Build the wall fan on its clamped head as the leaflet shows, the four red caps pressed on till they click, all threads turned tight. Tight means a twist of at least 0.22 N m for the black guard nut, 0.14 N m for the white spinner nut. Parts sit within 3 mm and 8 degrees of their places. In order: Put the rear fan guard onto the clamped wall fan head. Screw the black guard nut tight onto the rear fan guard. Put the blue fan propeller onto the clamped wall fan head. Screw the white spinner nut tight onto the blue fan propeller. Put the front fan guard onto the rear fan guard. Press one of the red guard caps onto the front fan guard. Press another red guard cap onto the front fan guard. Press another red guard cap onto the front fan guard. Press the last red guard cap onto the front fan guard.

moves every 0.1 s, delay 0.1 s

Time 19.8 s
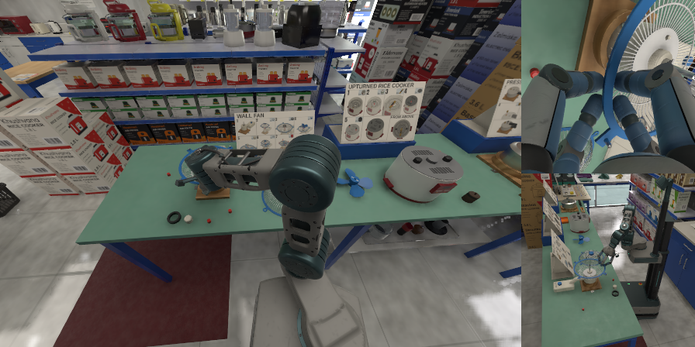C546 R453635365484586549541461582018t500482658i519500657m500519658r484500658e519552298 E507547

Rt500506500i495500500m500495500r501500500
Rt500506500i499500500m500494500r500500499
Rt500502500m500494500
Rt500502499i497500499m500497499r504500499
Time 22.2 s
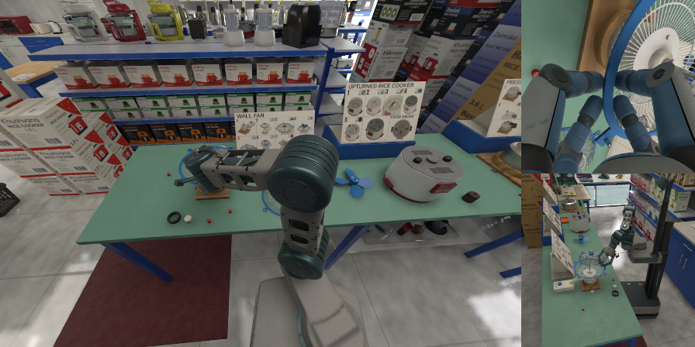C546 R453635365485586549542461582028t500477658i525500658m500523657r476500658e518552298 E507547

Rt500496500i503500500m500504500r496500500
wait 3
Rt500505500i495500500m500495500r505500500
hold
Rt500505500i495500500m500495500r505500500
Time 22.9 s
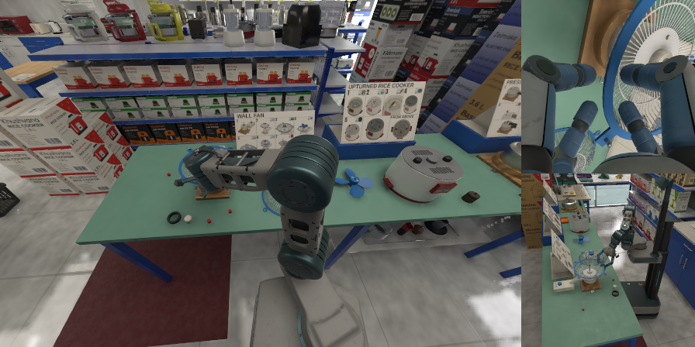C546 R453635365485586549542461582041t500471657i530500657m500530657r470500658e518552298 E507547

Rt500505500i495500500m500495500r506500500
Rt500505500i495500500m500495500r505500500
Rt500505500i495500500m500495500r506500500
Rt500505500i495500500m500495500r506500500
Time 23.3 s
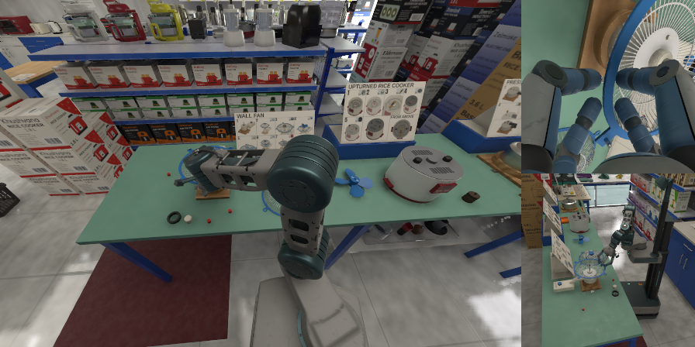C546 R453635365485586549542461582027t500478657i523500657m500523657r477500658e518552298 E507547

Rt500505500i495500500m500495500r506500500
Rt500505500i495500500m500495500r506500500
Rt500505500i495500500m500495500r506500500
Rt500505500i495500500m500495500r506500500
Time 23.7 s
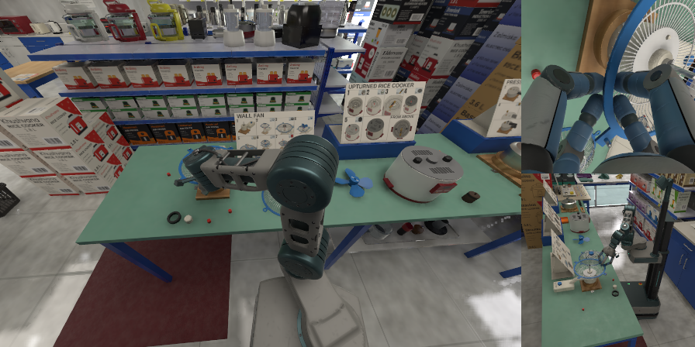C546 R453635365485586549542461582013t500485657i517500658m500517657r485500658e518552298 E507547

Rt500505500i495500500m500495500r501500499
Rt500505500i500500499m500495500
Rt500501499i497500498m500498499r504500498
Rt500504497i492500496m500494496r510500496
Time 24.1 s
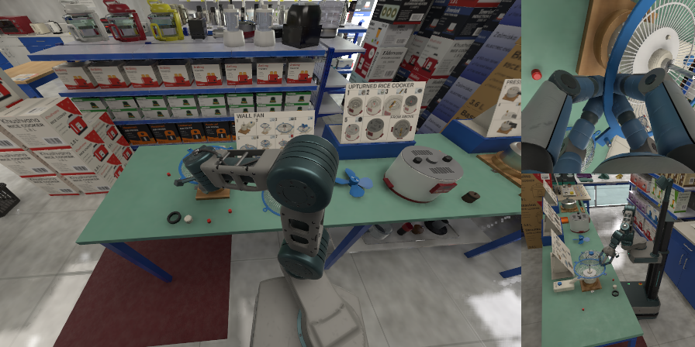C546 R453635365485586549542461582006t500488658i515500658m500513658r486500658e518552298 E507547

Rt500506496i488500495m500490494r513500495
Rm500491495
Rr511500495
hold
Ri491500495
hold
R499499500
R498499499500502500500
R498500499
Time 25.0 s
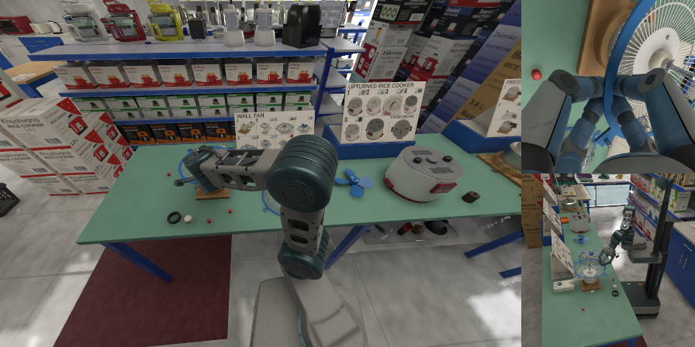C546 R453635365486586549543461582005t500489657i513500657m500512657r487500658e517552298 E507547

hold
R500499500501501501500
hold
R500500500500500500500
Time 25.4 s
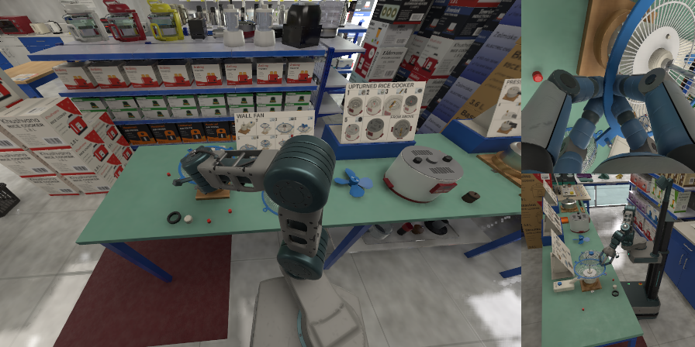C546 R452635365486586549545461580005t500489657i513500657m500512657r487500658e516552298 E507547

Rt500503498i495500498m500496498r506500497
Rt500499500i499500500m500501500r501500500
Rt500498500i502500500m500502500r498500500
Rt500496500i504500500m500504500r496500500
Rt500489500i511500499m500510500r489500499
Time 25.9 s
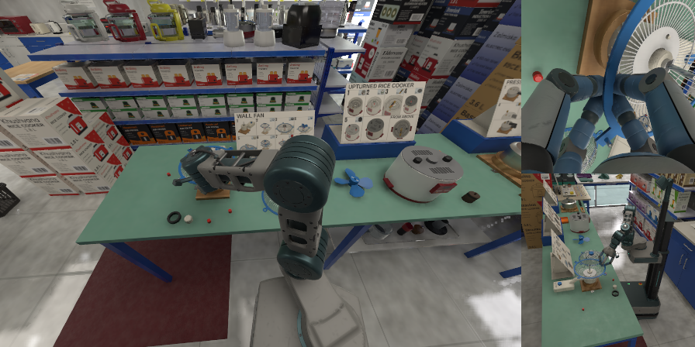C546 R452635365486586549544461581008t500487657i515500658m500514657r485500658e516552298 E507547

Rt500482500i518500499m500520499r481500498
Rt500486500i513500500m500514500r486500499
Rt500493500i506500500r493500500
hold
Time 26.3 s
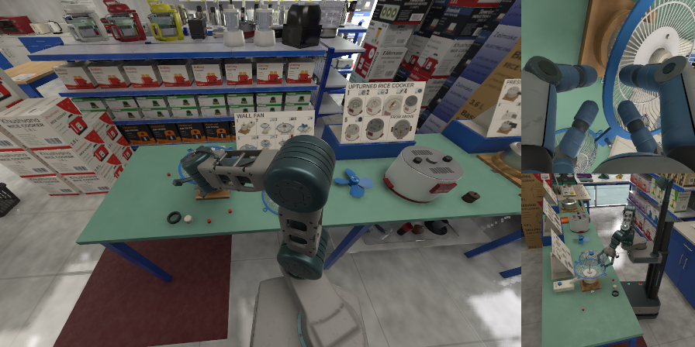C546 R452635365486586549544461581043t500470657i530500657m500531657r469500658e516552298 E507547

Rm500500501
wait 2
R501495498
R501490496
R502482493500500501500
R503477490500500502500e517498495
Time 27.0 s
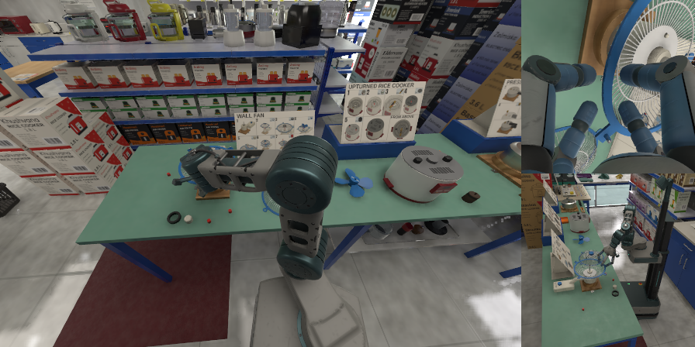C546 R453632364486586549544461581043t500470657i530500657m500531658r469500658e519552297 E507547

R504475489500498506500
R505477491501497511500
R504485495501496515500
R503493497500496516500
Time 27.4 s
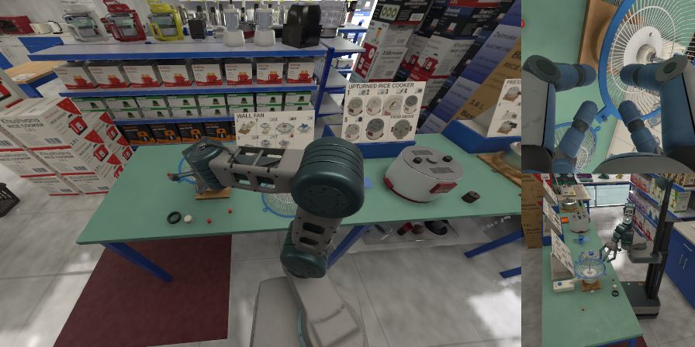C546 R454623360477584550546464581042t500470657i530500657m500531658r469500658e528551294 E507547

R502499499500496513500
R501501500500497510500
R500502500500498506500
hold
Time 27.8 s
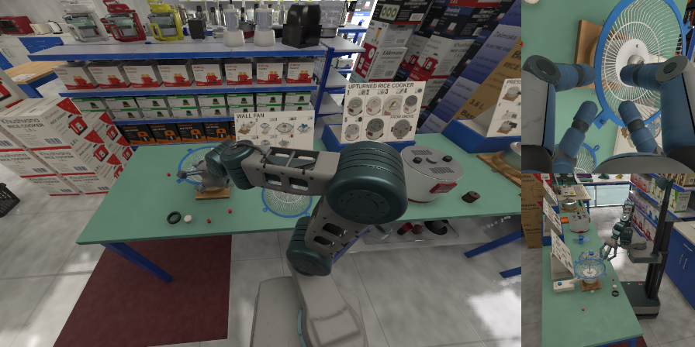C546 R454621359459577549548473583042t500470657i530500657m500531658r469500658e540551293 E507547

R500500500
hold
B500500501
B500500507
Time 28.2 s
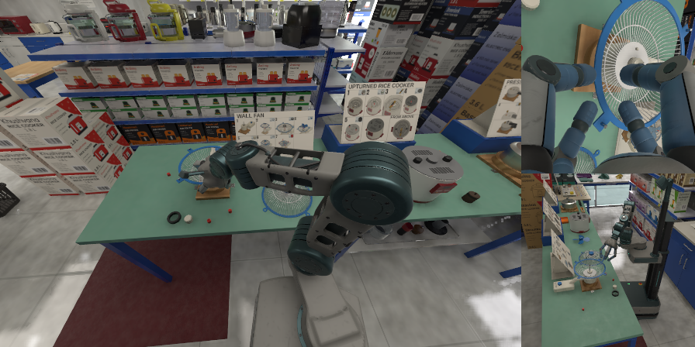C546 R454621359457576548548474584042t500470657i530500657m500531658r469500658e541551292 E507547

B500500519
B500500534
R499500499 B500500547
R498500499 B500500556
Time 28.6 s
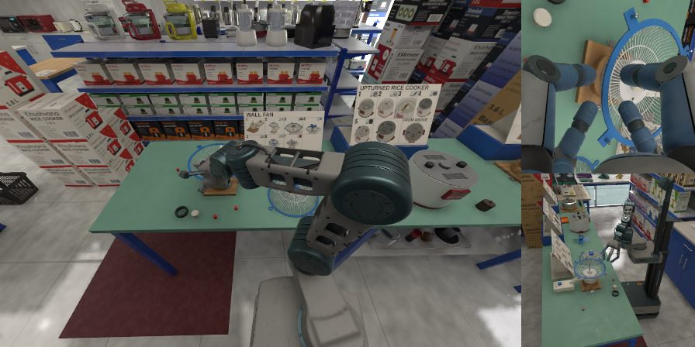C546 R454621359457576548548474584042t500470657i530500657m500531658r469500658e542551292 E507547

B500500563
B500500569
B500500572
B500500572
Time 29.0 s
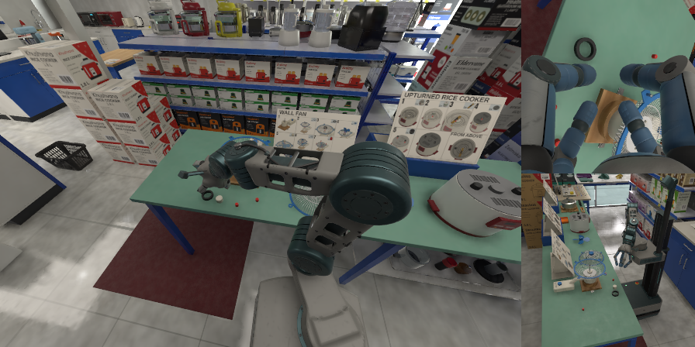C546 R454621359457576548548474584042t500470657i530500657m500531658r469500658e542551293 E507547

B500500569
B500500564
B500500557
B500500547
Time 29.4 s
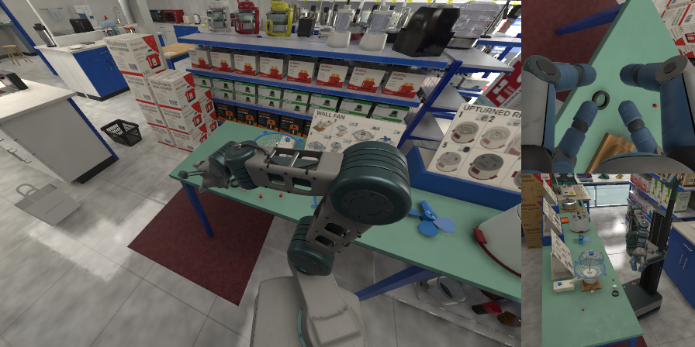C546 R454621359457576548548474584042t500470657i530500657m500531658r469500658e542551293 E508547

B500500534
B500500521
R502500501 B501500508
B508500501
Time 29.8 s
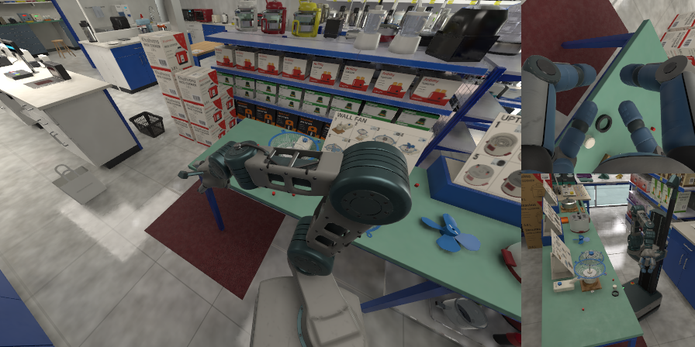C546 R454621359457576548548474584042t500470657i530500657m500531658r469500658e541551293 E507547

B521500500
B535500502
B547500502
B554500503
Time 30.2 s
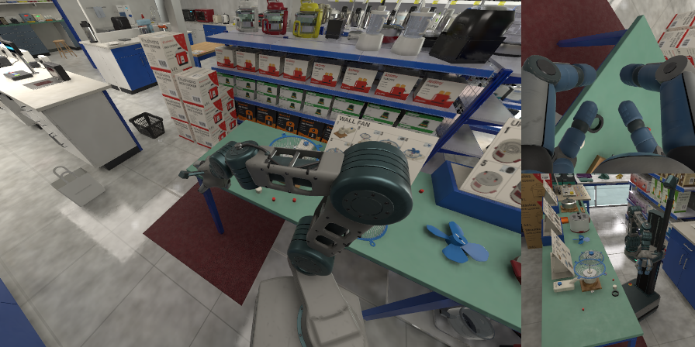C546 R454621359457576549548474584042t500470657i530500657m500531658r469500658e541551290 E508547

B556500504
B554500504
B548500504
B538500503
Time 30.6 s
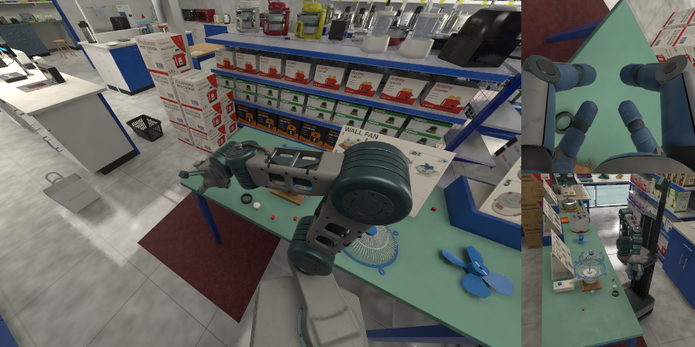C546 R454622359457577548548474584042t500470657i530500657m500531658r469500658e541551292 E507547

B525500502
hold
hold
hold
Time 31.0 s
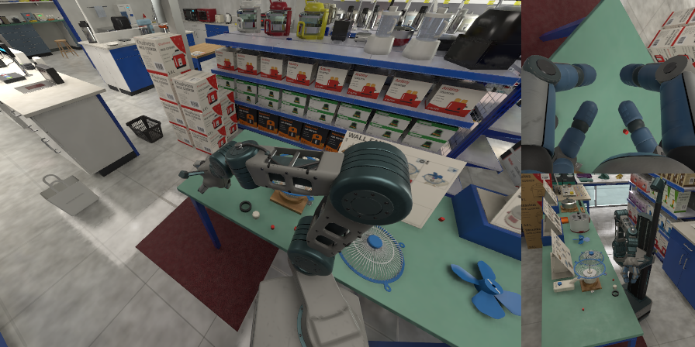C546 R454622359457577548548474584042t500470657i530500657m500531658r469500658e541551292 E507547

hold
hold
hold
hold
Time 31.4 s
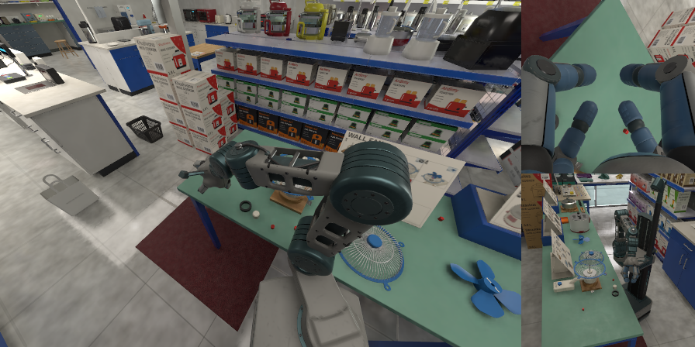C546 R454621359457576548548474584042t500470657i530500657m500531658r469500658e541551293 E507547

hold
E491501
E467504
E435508
E407512
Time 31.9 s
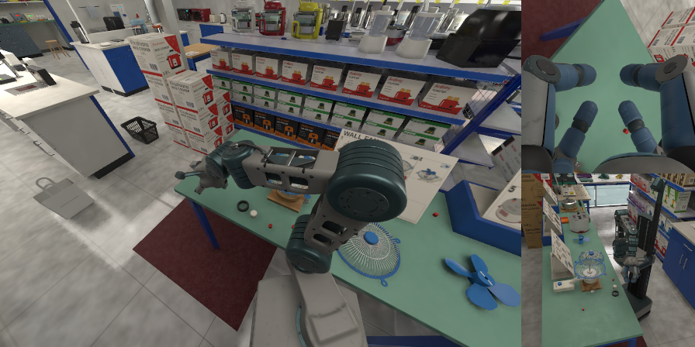C547 R444621355454576545541474587042t500470657i530500657m500531658r469500658e536551296 E503547

E393514
E399513
E424509
hold
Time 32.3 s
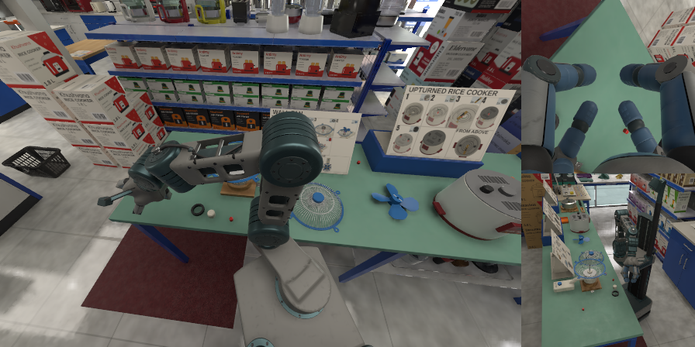C550 R401620325440576524505474596042t500470657i530500657m500531658r469500658e508550305 E480550

hold
hold
hold
hold
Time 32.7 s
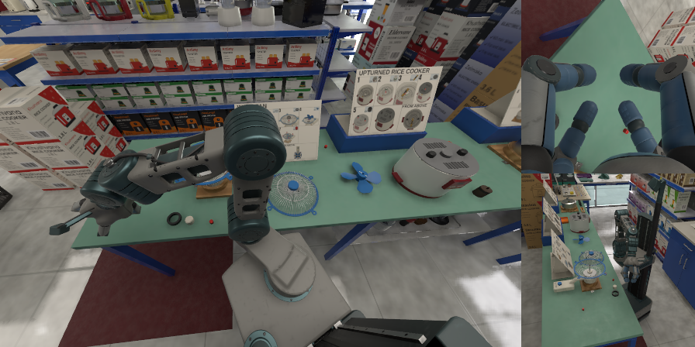C551 R388620309437576515490474596042t500470657i530500657m500531658r469500658e497550305 E472551

hold
hold
R503504502503496498500t500489500i511500500m500511499r490500500
R507508505506491496500t500487500i513500500m500513499r487500500
R511514509511483494500
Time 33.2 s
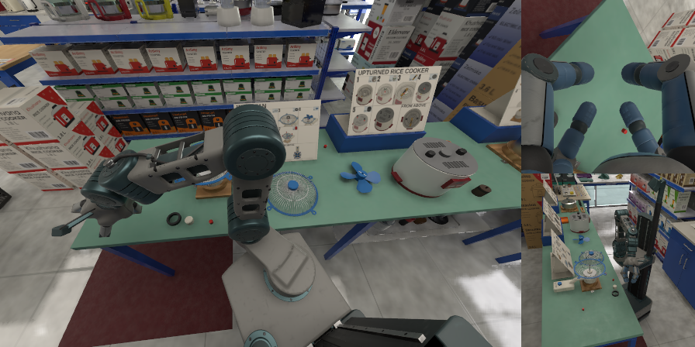C551 R389621310438577514486471595054t500463657i536500657m500536658r464500658e497550305 E472551

R515518511516475493500m500505500
R518522514520468492500r498500500
R519523515523463492500
R518523515524461491500
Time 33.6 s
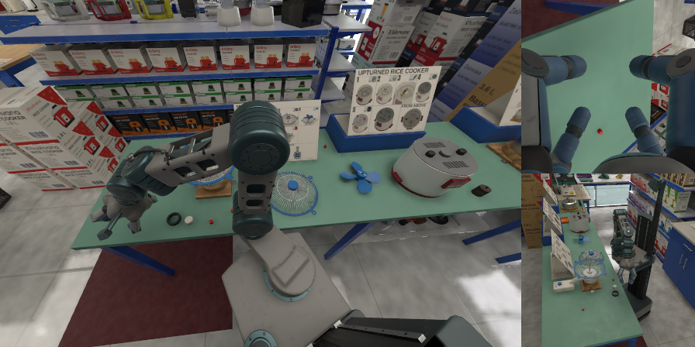C551 R395629315441580511448453571068t500457657i543500657m500543657r456500658e500550308 E472551

R517521513523461490500
R515519513521462487500
R514518513518464483500
R512517512514466479500
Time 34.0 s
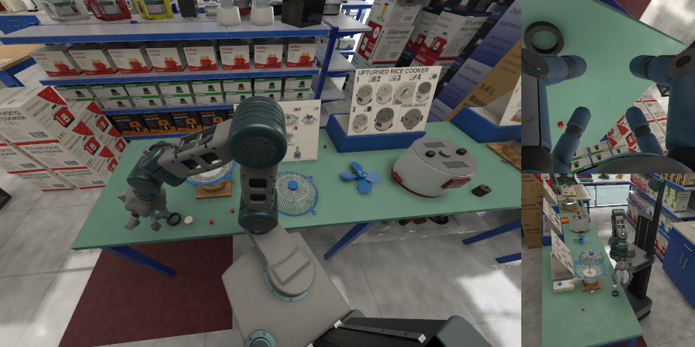C551 R402638320451587507414450514068t500457657i543500657m500543657r456500658e499550311 E472551

R510517511511467477500
R509519511507470476500
R508521510503473476500
R507523508501478480500
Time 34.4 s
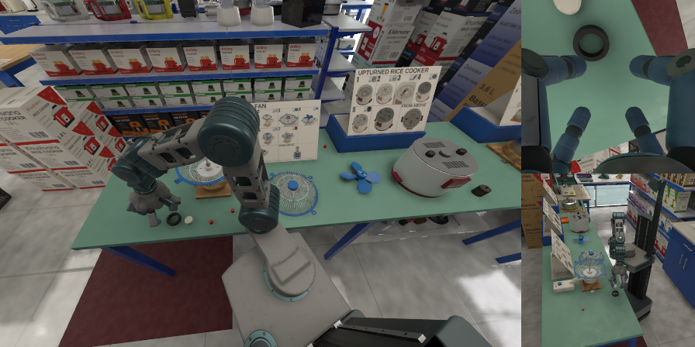C551 R408646325480598503408482466068t500457657i543500657m500543657r456500658e487551314 E472551

R505524506500483485500
R503520504499490491500
R501515502500495495500
R501508501
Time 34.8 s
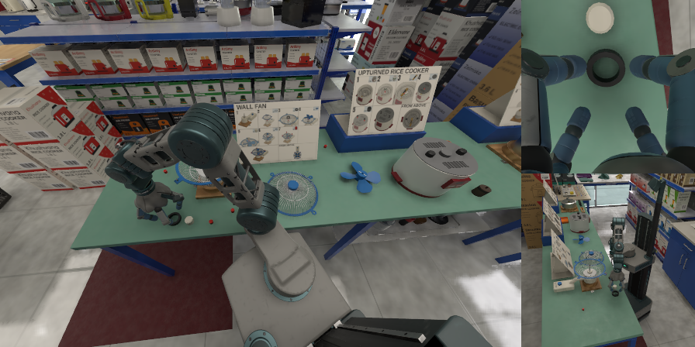C551 R410656327500600500416500446068t500457657i543500657m500543657r456500658e472556316 E472551

R501502500500500500500
hold
R500500500
hold
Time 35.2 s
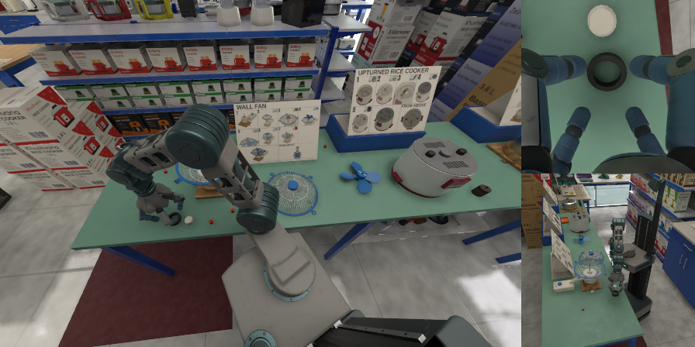C551 R410657327500600500416500446068t500457657i543500657m500543657r456500658e472556316 E472551

hold
R500501502
R501502504
R500507504
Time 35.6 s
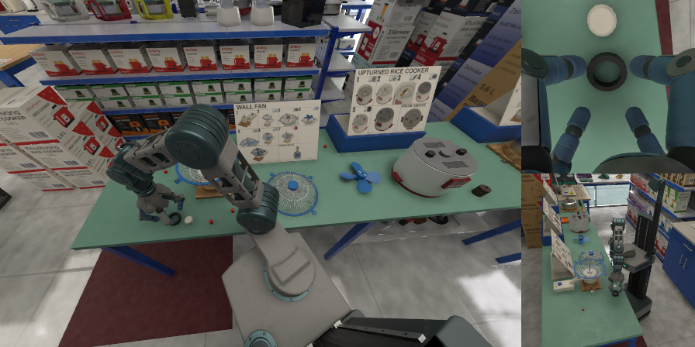C551 R410658328500600500416500446068t500457657i543500657m500543657r456500658e471556317 E472551

R500513502
R500520500
R501524500
R501522500
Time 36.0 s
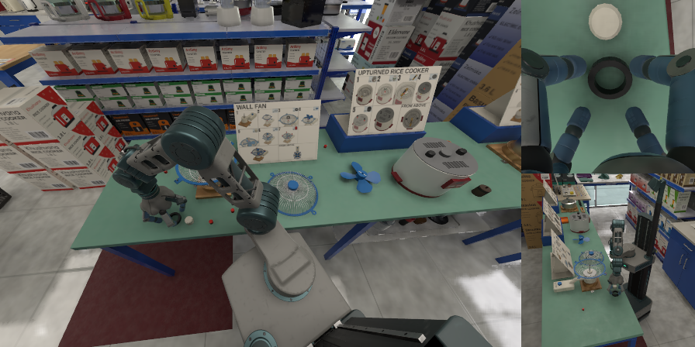C551 R410664328500600500416500446068t500457657i543500657m500543657r456500658e469557317 E472551

R500517500
R500511500
R500506500
hold
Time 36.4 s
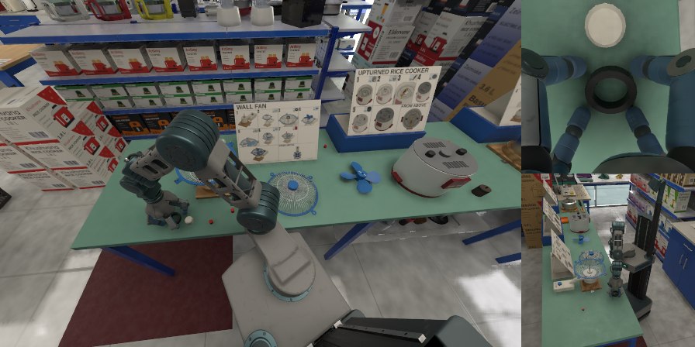C551 R410670328500600500416500446068t500457657i543500657m500543657r457500657e465560318 E472551

hold
R500502499t500511500i489500500m500488500r512500500
R500500499
Rt500512500i488500500m500488500r512500500
R501500500t500503500i495500500m500498500r509500500
